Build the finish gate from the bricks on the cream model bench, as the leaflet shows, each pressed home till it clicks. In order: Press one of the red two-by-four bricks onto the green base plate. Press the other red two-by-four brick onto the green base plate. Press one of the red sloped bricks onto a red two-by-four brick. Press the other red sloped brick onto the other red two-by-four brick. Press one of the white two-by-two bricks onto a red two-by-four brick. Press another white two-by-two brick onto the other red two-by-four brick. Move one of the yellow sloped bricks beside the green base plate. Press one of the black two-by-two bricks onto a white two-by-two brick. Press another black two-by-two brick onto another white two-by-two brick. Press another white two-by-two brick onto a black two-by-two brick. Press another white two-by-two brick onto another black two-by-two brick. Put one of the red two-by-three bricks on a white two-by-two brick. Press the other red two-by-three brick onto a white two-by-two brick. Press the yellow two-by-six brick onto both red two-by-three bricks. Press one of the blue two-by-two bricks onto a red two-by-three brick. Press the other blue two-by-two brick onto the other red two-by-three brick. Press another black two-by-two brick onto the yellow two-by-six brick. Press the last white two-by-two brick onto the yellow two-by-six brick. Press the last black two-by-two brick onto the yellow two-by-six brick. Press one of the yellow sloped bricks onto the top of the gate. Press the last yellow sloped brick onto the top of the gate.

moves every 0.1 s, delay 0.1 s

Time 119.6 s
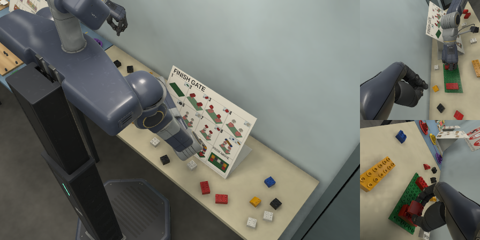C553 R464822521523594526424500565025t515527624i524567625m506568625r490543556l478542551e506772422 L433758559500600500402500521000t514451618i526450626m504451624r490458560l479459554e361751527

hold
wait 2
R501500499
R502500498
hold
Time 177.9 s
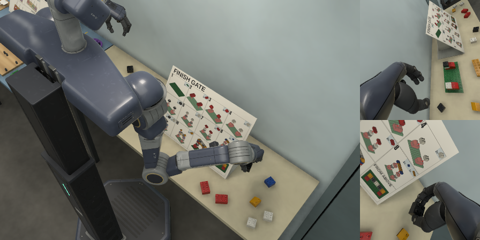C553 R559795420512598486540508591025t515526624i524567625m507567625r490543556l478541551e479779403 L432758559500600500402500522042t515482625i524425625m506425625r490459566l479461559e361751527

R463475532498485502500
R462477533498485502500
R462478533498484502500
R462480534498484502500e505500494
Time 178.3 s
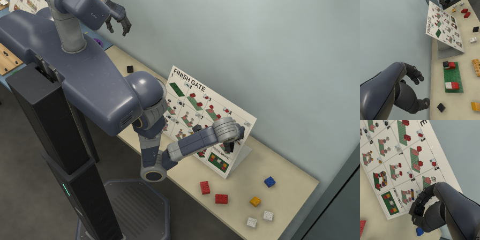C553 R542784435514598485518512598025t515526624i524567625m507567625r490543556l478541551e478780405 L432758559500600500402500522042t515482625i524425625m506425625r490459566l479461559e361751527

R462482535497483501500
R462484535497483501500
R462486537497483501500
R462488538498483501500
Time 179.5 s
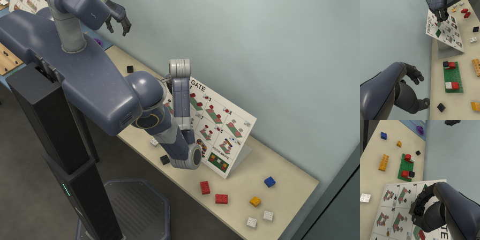C553 R495775484521597491459517590025t515526624i524567625m507567625r490543556l478541551e505774411 L432758559500600500402500522042t515482625i524425625m506425625r490459566l479461559e361751527

R466510540504493502500e508494526
R467513541504493502500
R468515540504492502500
R468517539504492502500e495496525
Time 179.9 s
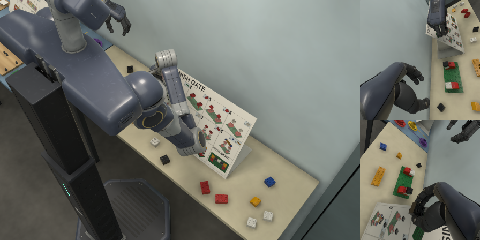C553 R478781505520598498447512584025t515526624i524567625m507567625r490543556l478541551e510770427 L432758559500600500402500522042t515482625i524425625m506425625r490459566l479461559e361751527

R469519539504493502500
R470521539504493502500
R471523539504493502500
R472525538504493502500
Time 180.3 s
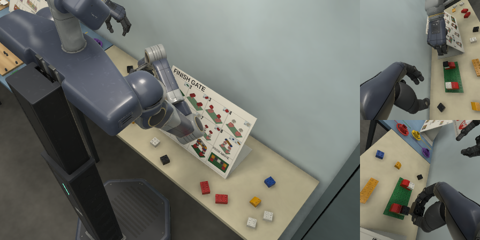C553 R464790522517598504438508578025t515526624i524567625m507567625r490543556l478541551e507767439 L432758559500600500402500522042t515482625i524425625m506425625r490459566l479461559e361751527

R473527537504493502500
R474529536504492502500
R475531534504492502500
R479532530503493502500
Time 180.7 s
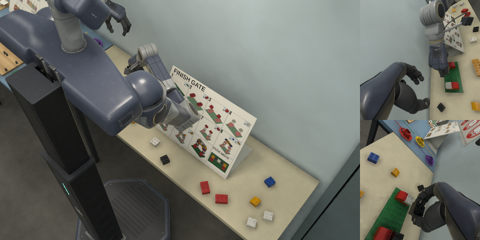C553 R453801536515599509430504571025t515526624i524567625m507567625r490543556l478541551e504764448 L432758559500600500402500522042t515482625i524425625m506425625r490459566l479461559e361751527

R484530525503494502500
R490526517503496502500
R495520510503497502500
R499511504
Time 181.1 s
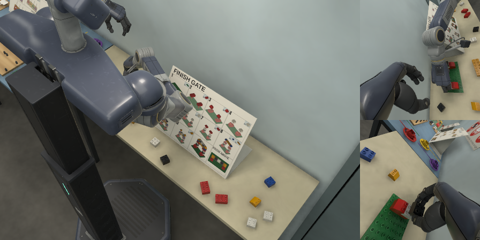C553 R445815547511599513424500565025t515526624i524567625m507567625r490543556l478541551e497760456 L432758559500600500402500522042t515482625i524425625m506425625r490459566l479461559e361751527

hold
hold
hold
hold
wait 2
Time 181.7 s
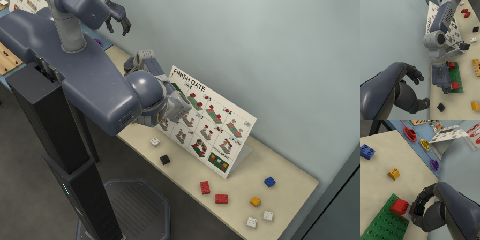C553 R446816547511598514424499564025t515526624i524567625m507567625r490543556l478541551e496761456 L432758559500600500402500522042t515482625i524425625m506425625r490459566l479461559e361751527

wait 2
R501503499
R501507499
R500507498499500500500
R500505498
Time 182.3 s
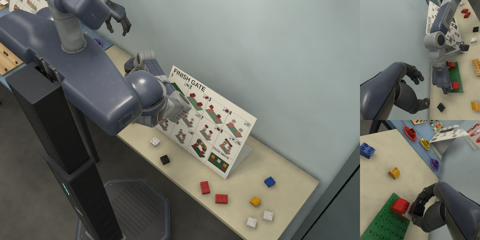C553 R446818547511599513424499565025t515526624i524567625m507567625r490543556l478541551e496761456 L432758559500600500402500522042t515482625i524425625m506425625r490459566l479461559e361751527

R501502498
R503500498
R502499500
R498500501
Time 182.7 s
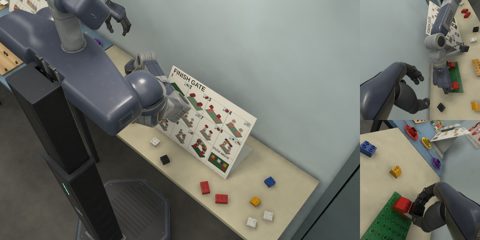C553 R447819547511599513424500565025t515526624i524567625m507567625r490543556l478541551e496761456 L432758559500600500402500522042t515482625i524425625m506425625r490459566l479461559e361751527

R498500499
R500499496
R502499497
R502500501
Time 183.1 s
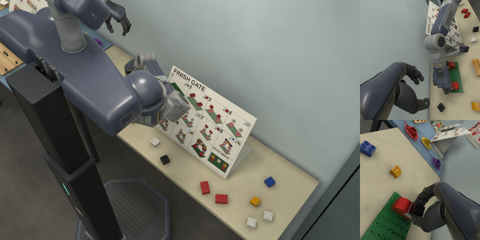C553 R446819547511599513424500565025t515526624i524567625m507567625r490543556l478541551e496761456 L432758559500600500402500522042t515482625i524425625m506425625r490459566l479461559e361751527

R501501501
R499501499
R499505497
R499508497
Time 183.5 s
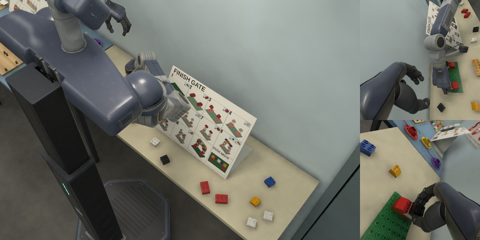C553 R446820547511599513424500565025t516526624i524567625m507567625r490543556l478541551e495761456 L432758559500600500402500522042t515482625i524425625m506425625r490459566l479461559e361751527

R500508497500500500500
hold
hold
R500508497
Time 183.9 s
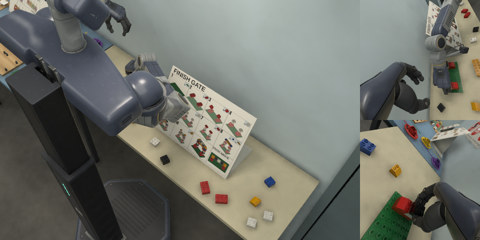C553 R446820547511598514424499565025t515526624i524567625m507567625r490543556l478541551e495761456 L432758559500600500402500522042t515482625i524425625m506425625r490459566l479461559e361751527

R500510497t503524492i499488496m499489496
R500506497t501509498i500496499m500497499
R501501497t500499500i500501500m500501500e503498502
R501499498t500498500i500502500m500502500
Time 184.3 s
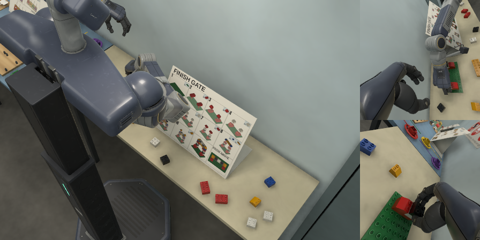C553 R446820547511599514424499565028t515525624i524567625m507568625r490543556l478541551e496761456 L432758559500600500402500522042t515482625i524425625m506425625r490459566l479461559e361751527

R500497498t500497500i500503500m500503500
R500493497t500497500i500504500m500504500
R500490497t500494500i500506500m500507500r500498503l500499502
R500485498t500496500m500504500r500497504l501498505
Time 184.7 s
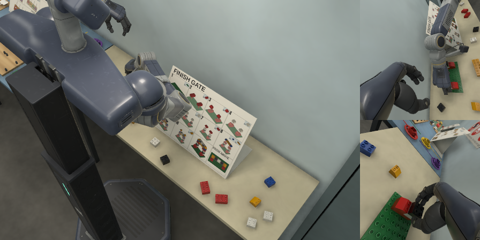C553 R446818547511599513424500565037t515520624i524572625m507573625r490542557l478541552e497760456 L432758559500600500402500522042t515482625i524425625m506425625r490459566l479461559e361751527

R500480498500501501500t500497500i500503500m500503500r500498506
R499481492499504506500l500499503
R498484482497506511500l500500502
R497488469497507513500r500500502l500500502
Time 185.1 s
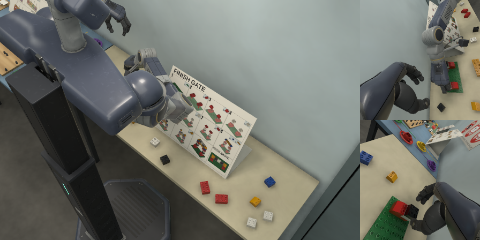C553 R446811545505599512427496568043t515518624i524575625m507576625r490540562l478539557e498761455 L432758560500600500402500522042t515482625i524425625m506425625r490459566l479461559e361751527

R495492458498508513500r500500502
R494495451498507512500r500500502l500500502
R495499448498506511500r500500502
R496502448498505511500
